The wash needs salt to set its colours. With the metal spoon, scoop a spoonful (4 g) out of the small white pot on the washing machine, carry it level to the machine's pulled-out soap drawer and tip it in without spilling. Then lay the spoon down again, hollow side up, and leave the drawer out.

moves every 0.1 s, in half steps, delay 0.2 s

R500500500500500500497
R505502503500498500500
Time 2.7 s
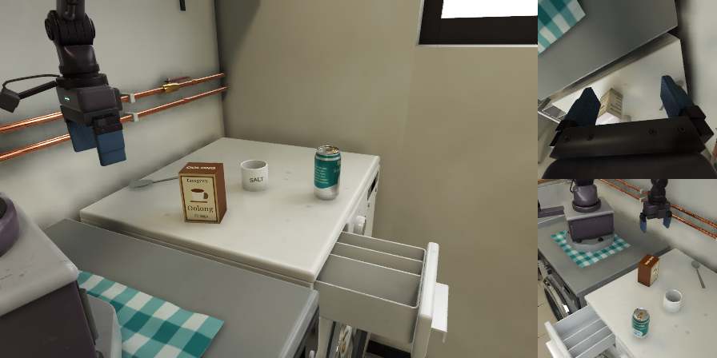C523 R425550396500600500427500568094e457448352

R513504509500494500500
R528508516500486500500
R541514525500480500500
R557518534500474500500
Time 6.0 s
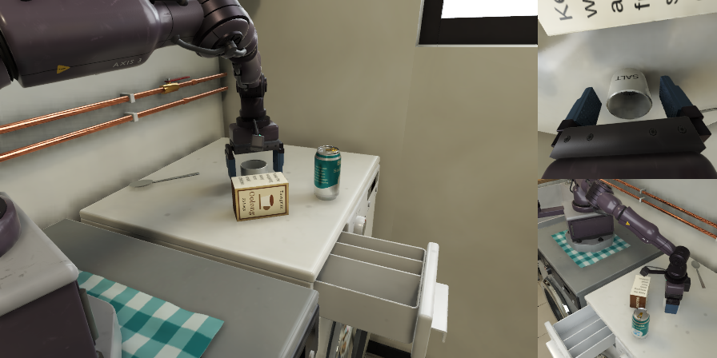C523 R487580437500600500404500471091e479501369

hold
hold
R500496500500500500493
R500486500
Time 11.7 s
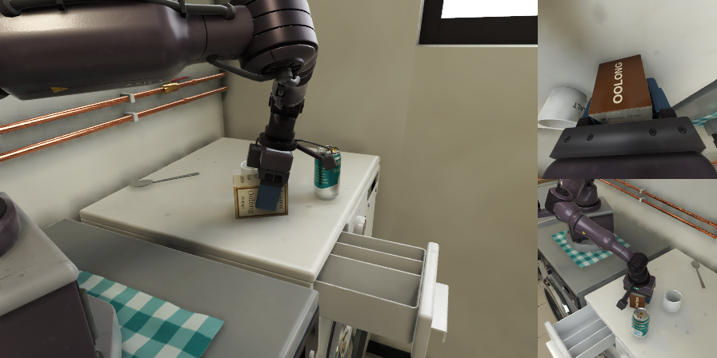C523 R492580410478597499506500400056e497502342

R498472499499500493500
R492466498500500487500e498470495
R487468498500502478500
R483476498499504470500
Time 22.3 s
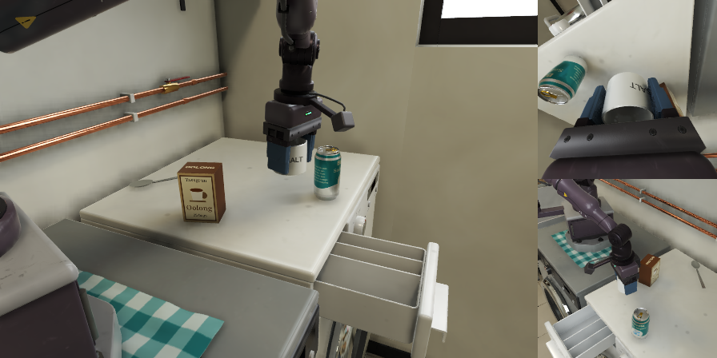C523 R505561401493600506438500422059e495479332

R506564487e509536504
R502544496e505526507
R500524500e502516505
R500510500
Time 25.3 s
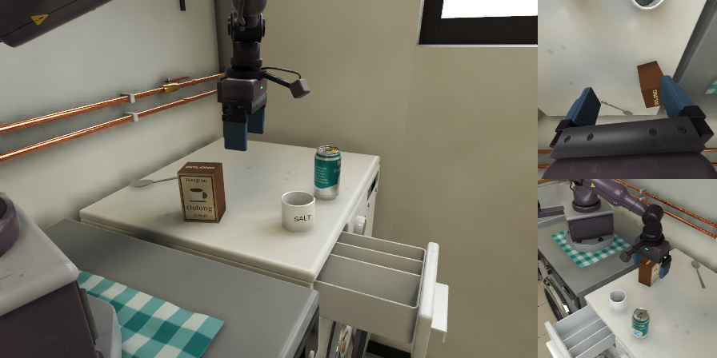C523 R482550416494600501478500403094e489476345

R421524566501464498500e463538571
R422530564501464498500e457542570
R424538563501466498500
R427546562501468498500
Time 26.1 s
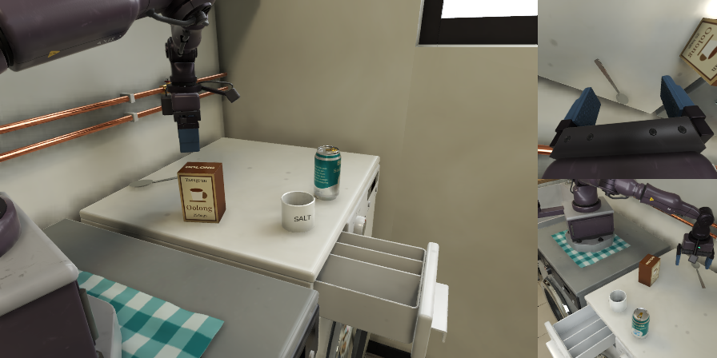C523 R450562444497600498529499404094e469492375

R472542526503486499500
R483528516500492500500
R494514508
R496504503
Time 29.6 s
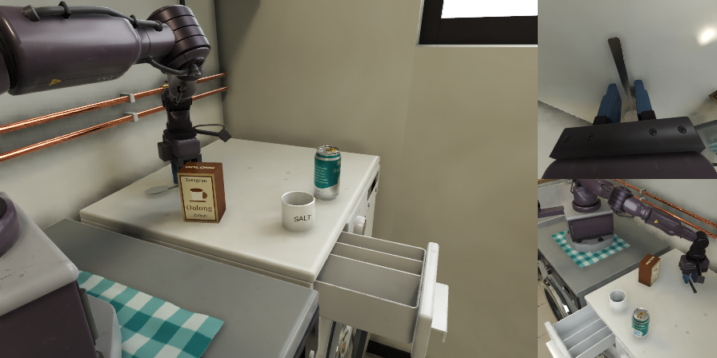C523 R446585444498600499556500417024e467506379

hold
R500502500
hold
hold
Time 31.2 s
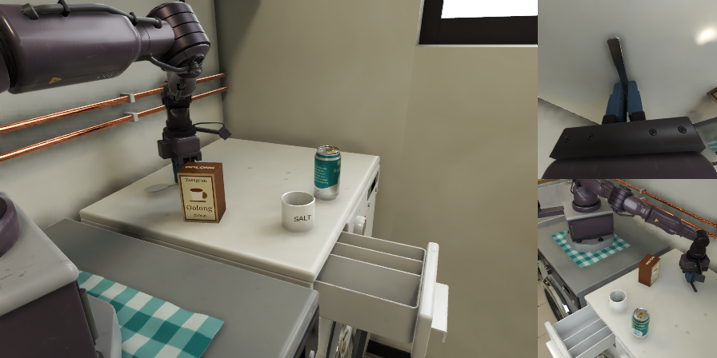C523 R446583444498600499555500417008e467505379

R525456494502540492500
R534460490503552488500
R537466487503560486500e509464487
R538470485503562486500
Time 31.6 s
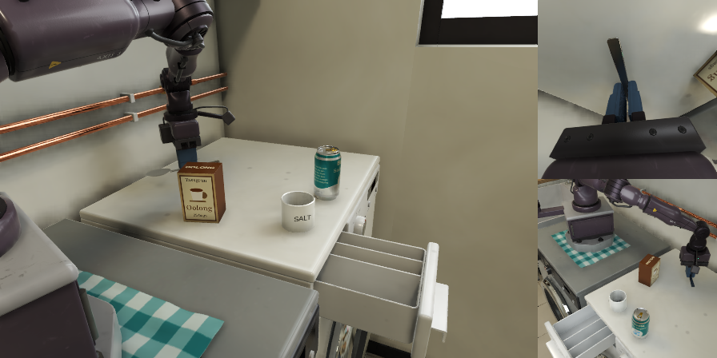C523 R451574443503600501534499406008e469497377

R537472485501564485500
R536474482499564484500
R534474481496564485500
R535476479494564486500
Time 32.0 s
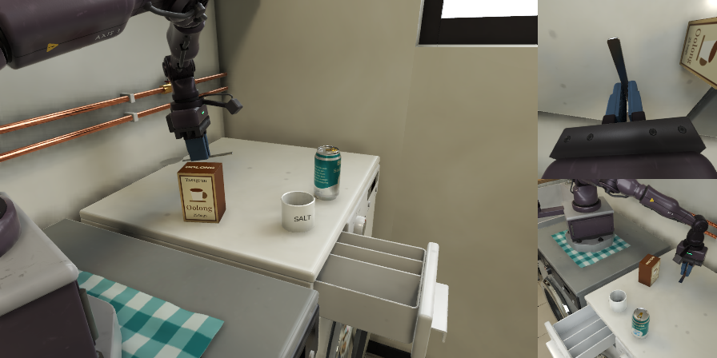C523 R459567440514599498489500401008e470489374

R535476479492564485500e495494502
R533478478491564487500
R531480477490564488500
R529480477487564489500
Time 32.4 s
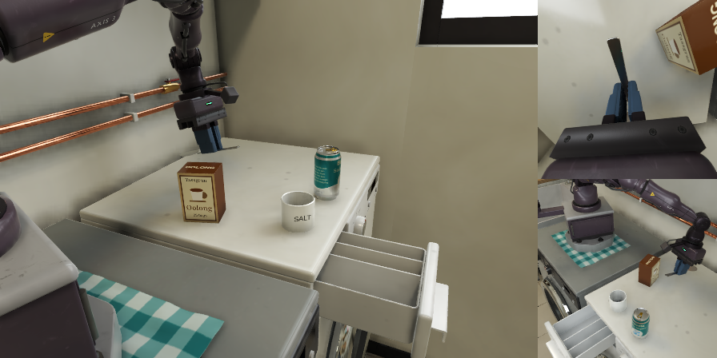C523 R466562435521597485444499417008e468485374

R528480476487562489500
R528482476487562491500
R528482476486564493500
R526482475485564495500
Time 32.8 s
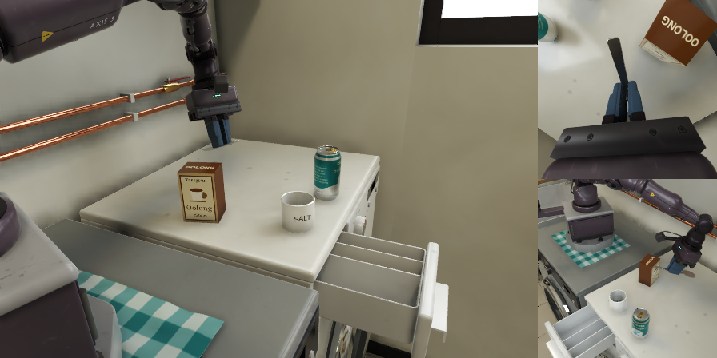C523 R472558430518593468413500451008e467486375

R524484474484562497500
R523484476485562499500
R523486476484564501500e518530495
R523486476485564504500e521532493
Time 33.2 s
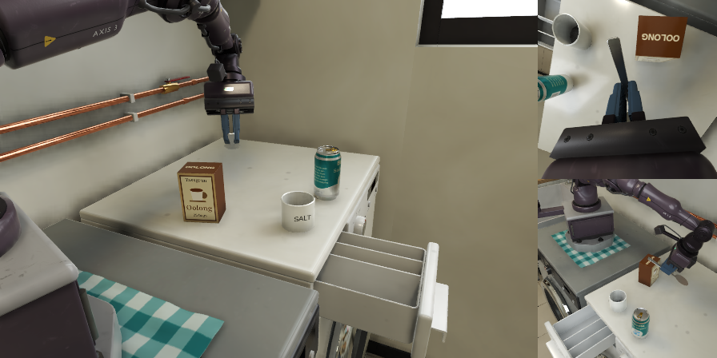C523 R478554425501588453400500497008e467489376

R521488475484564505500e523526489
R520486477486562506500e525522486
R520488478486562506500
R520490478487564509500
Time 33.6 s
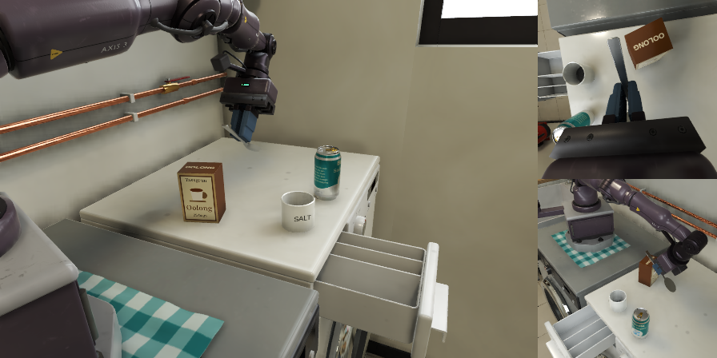C523 R482551419475582449410499543008e471495375

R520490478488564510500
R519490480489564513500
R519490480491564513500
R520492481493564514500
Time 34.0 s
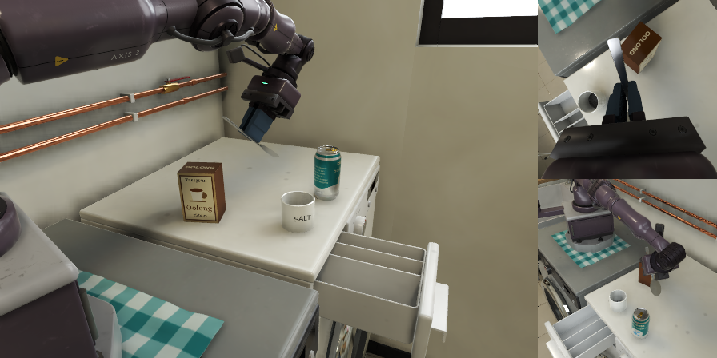C523 R486549415447575460439500579008e478497369

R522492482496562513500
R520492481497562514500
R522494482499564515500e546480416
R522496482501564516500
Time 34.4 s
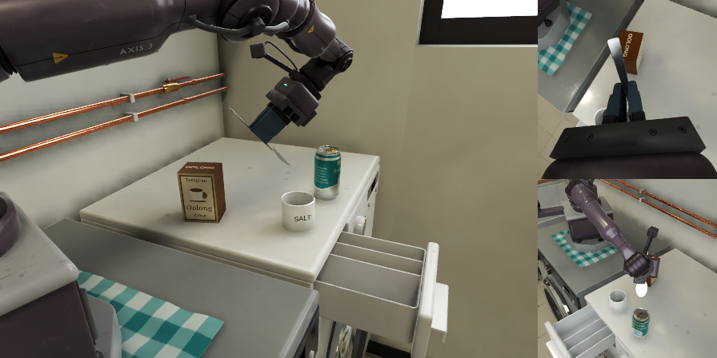C523 R491547410425566491487499599008e491493352

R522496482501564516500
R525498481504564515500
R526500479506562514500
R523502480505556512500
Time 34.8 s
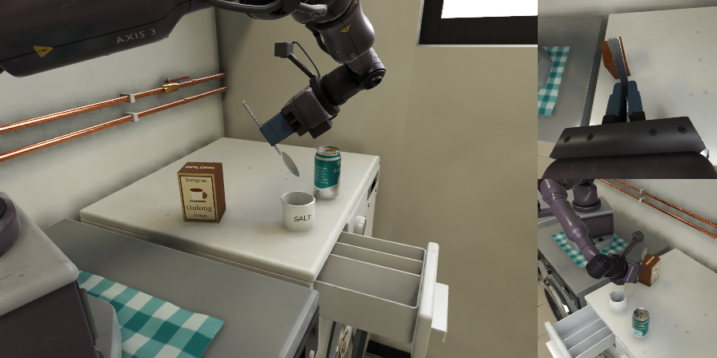C523 R495547407422558524529500596008e497489338

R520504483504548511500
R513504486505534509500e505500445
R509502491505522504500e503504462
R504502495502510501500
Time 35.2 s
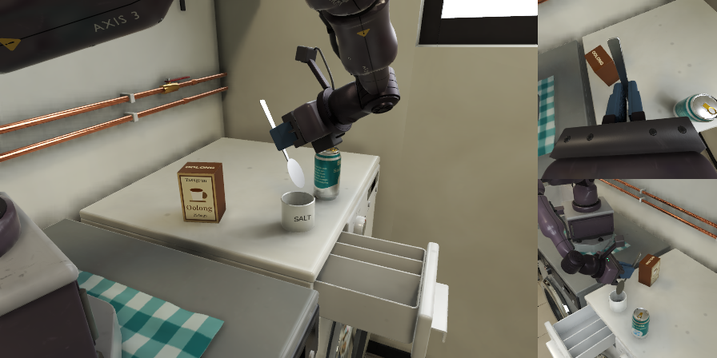C523 R500547403433550555564500577008e499486321

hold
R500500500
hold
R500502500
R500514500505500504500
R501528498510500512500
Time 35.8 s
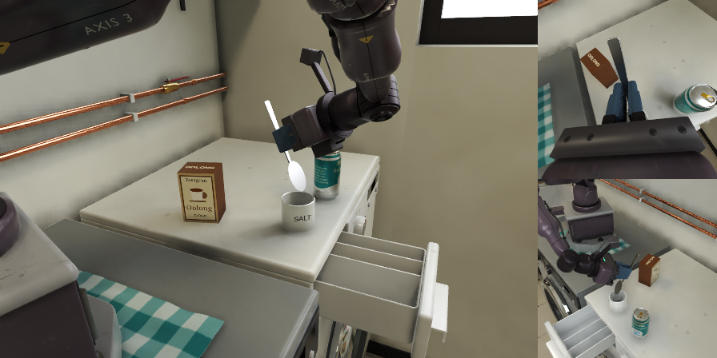C523 R500547402436548560569500573008e500486316

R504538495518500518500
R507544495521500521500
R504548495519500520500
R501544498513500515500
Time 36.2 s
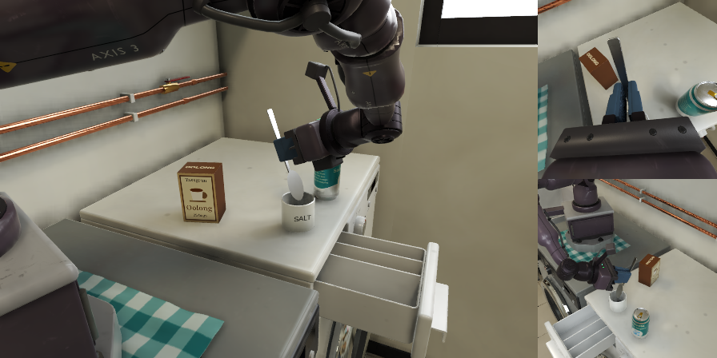C523 R501552401433539563569500573008e502494315

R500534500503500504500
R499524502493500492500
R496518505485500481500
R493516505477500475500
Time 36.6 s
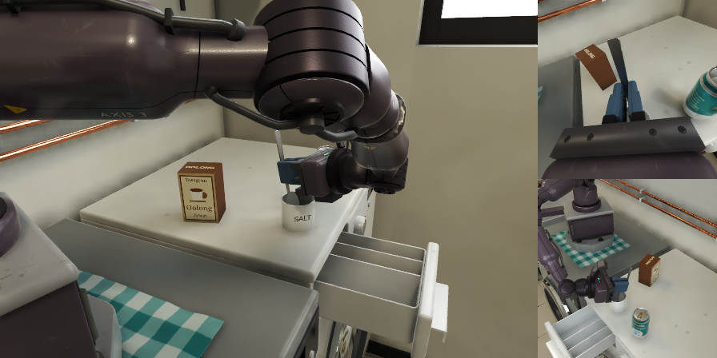C523 R501561401430526566569500573008e503507315

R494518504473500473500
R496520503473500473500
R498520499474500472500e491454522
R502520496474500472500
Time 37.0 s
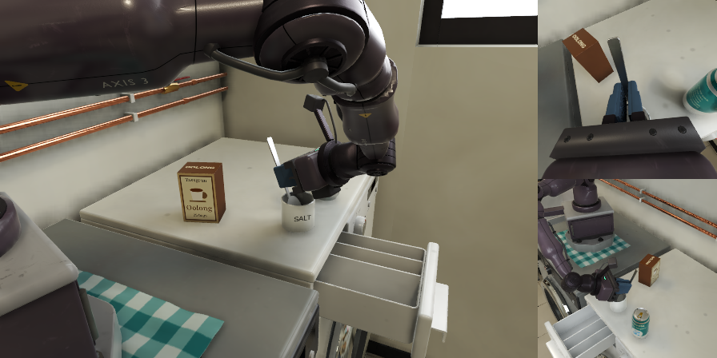C523 R500564402435546561568500573007e502498319

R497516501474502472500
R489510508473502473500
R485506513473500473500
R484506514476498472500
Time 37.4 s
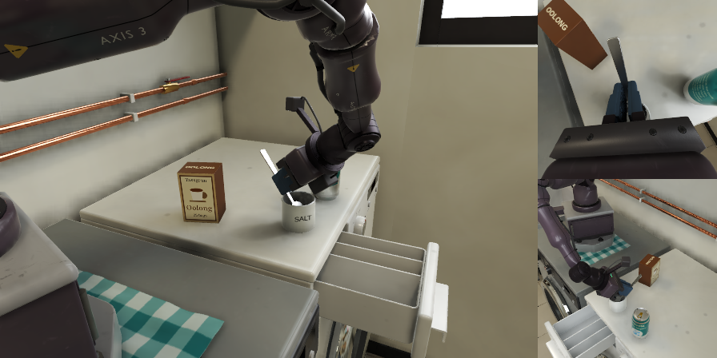C523 R500568402447568550569500573007e500488325

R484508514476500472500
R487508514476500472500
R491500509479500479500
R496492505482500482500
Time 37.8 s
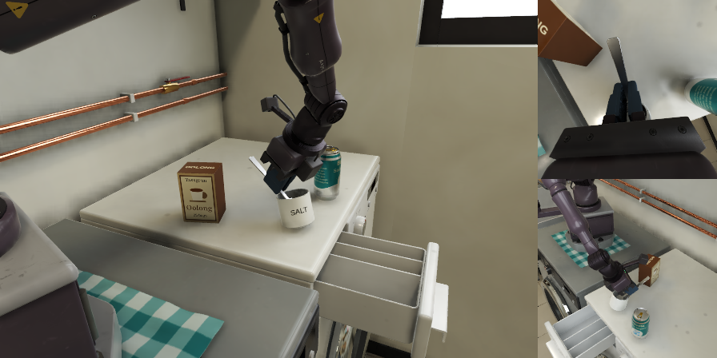C523 R497570405465588533569500573007e490475341

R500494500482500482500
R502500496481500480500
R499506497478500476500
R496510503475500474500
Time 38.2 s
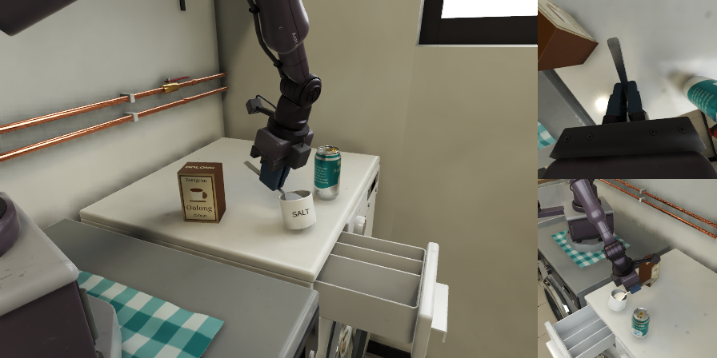C523 R496569406476595522569500573007e485470347

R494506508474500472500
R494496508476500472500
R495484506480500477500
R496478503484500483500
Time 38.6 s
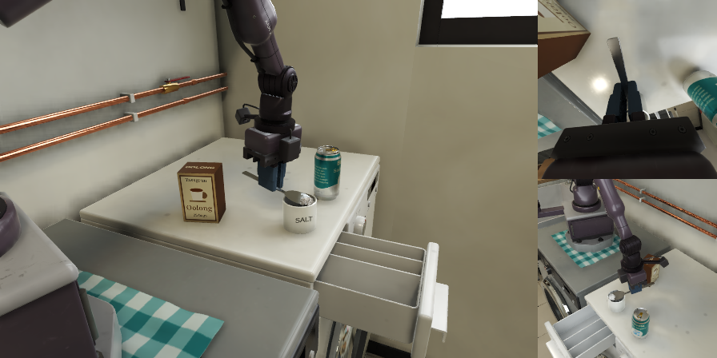C523 R495570407497600503569500573007e470466362

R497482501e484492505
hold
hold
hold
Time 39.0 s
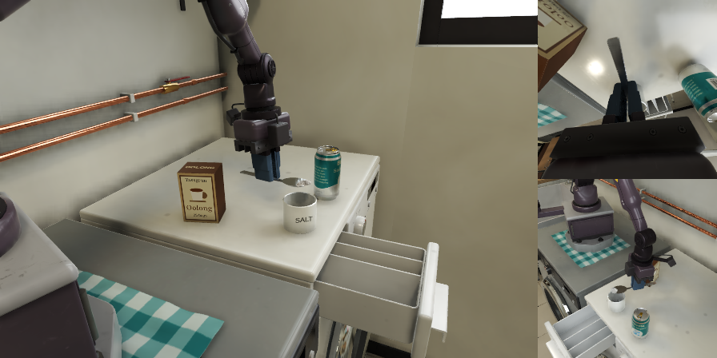C523 R495567408507599493569500573007e465465364

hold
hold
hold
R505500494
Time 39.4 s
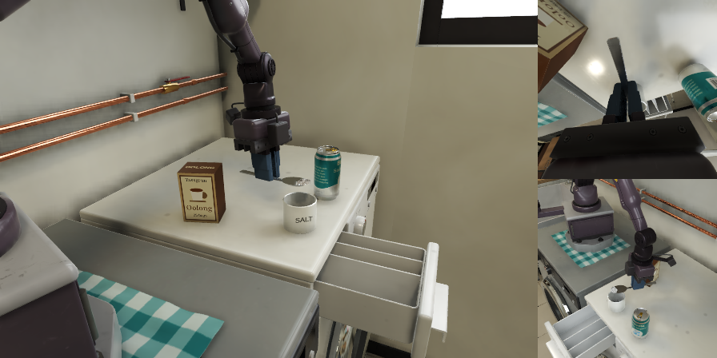C523 R494567407507600493569500573007e466465364

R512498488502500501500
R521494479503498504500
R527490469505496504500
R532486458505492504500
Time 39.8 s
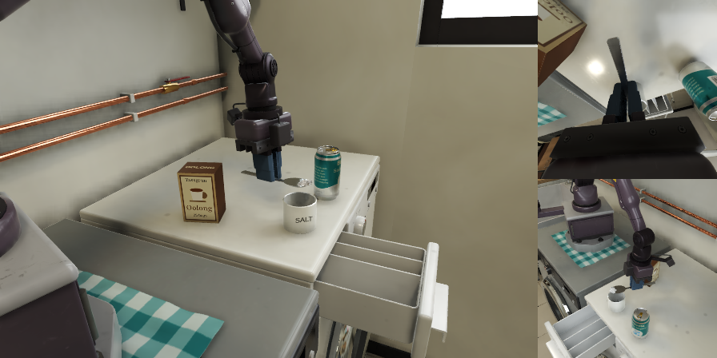C523 R496566406507600494569500573007e466464363

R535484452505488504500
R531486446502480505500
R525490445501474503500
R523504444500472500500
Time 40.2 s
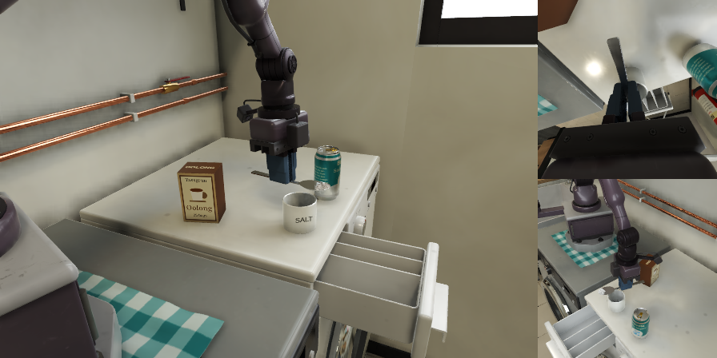C523 R502564398504600497565500576007e471461356

R522516446500470500500
R520532445500470500500
R519544447500470500500
R519552452501472503500
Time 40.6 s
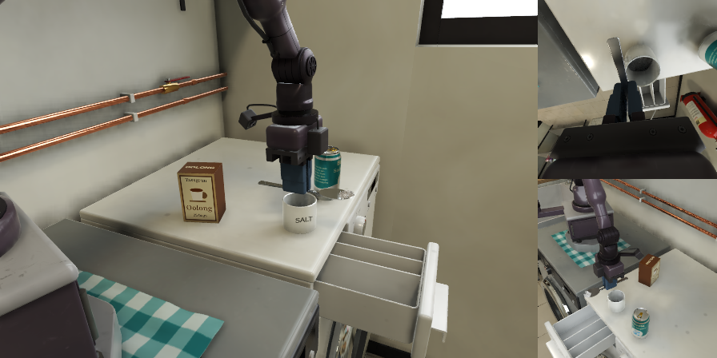C523 R507564386503600499548500588007e475459348

R516552459501476507500e545536471
R512544470503484513500
R511534478506490519500
R508520488507494526500
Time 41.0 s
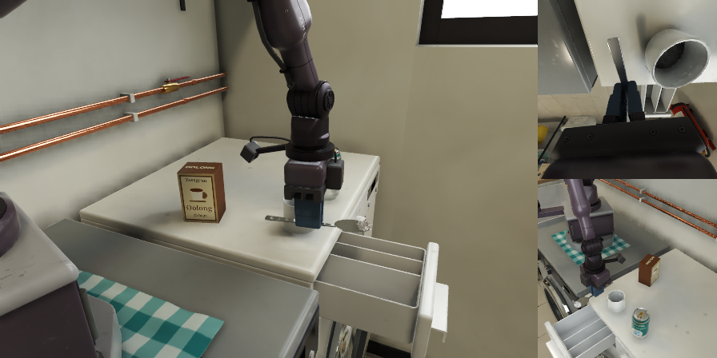C523 R511576375499600500527500596007e486467340

R505508494506496532500
R505500498507498535500
R507496499509500536500
R510492498511502537500
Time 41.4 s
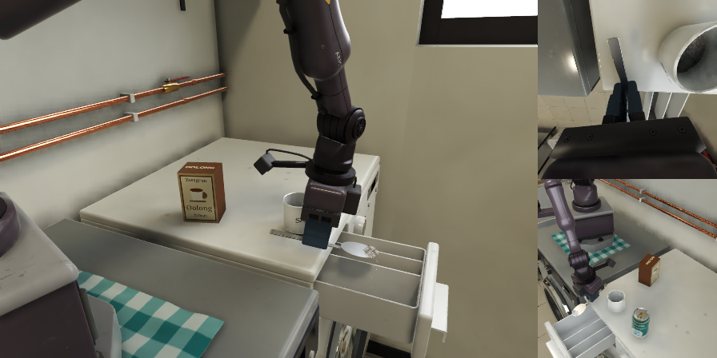C523 R512580373482598504523501597007e492473333

R511490496509500536500
R513490497509500536500
R512490499507500535500
R511492496506500532500
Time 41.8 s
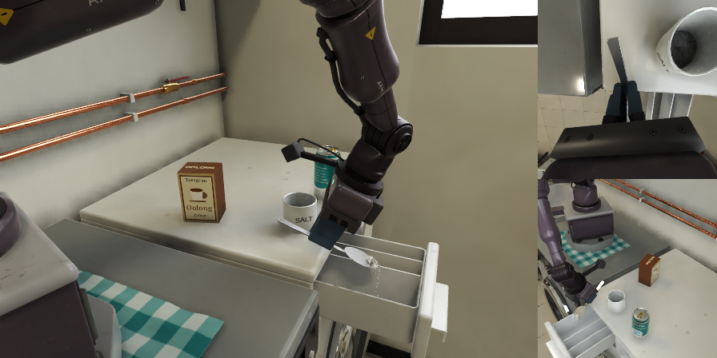C523 R514578372457590510523500597007e498484326

R508492497506500525500
R506494496505500518500
R504496500503500513500
hold
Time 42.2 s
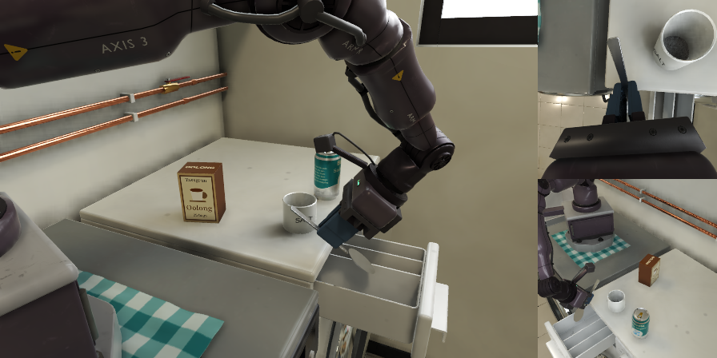C523 R517576371438577515523500597007e501494325

hold
hold
hold
R500474500
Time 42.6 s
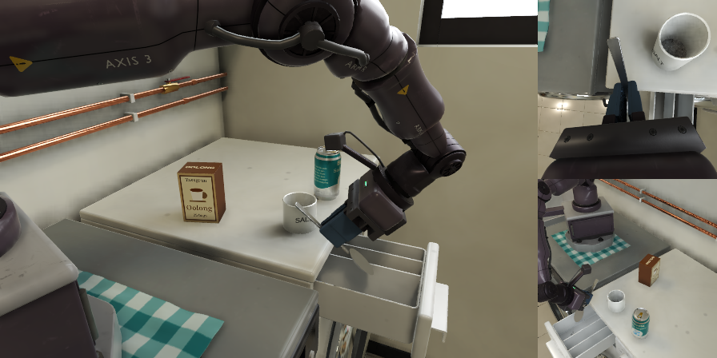C523 R517576371433573516523500597007e501497325

R499448502
R496430509501506503500
R488424521501514507500e492454480
R481432535504524511500
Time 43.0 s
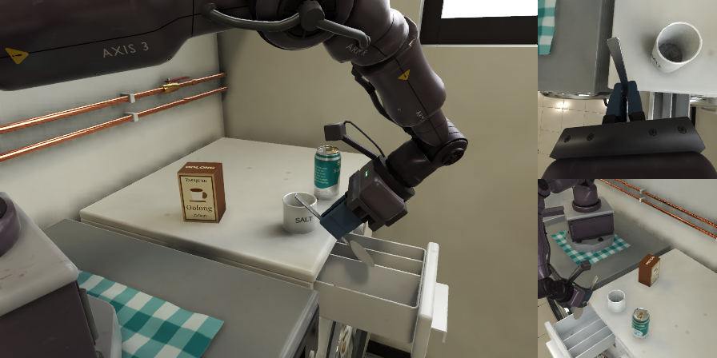C523 R517571372434573516523500597007e501493325

R474448548506532514500
R472460553506534514500
R474464554506534514500
R474468554508536515500
